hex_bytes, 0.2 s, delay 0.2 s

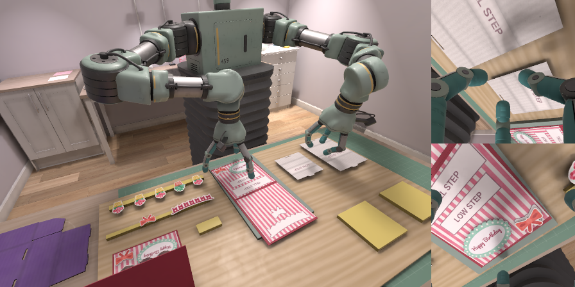R 23 404 526, 1 100 -3, -68 3 73, 142, tips 0 -80 146, 70 40 146, -70 40 146. L 311 382 572, -15 96 25, 39 29 -87, 40, tips 0 28 146, 25 -14 146, -24 -14 146. Base. Camera 459, -3 53 85, 100 6 0

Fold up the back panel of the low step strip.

7C67927F17F17FE6BB0008008008008008008008008008007D984981B81E802842B8280080B80D80D7FD80D7F37F380D800800800
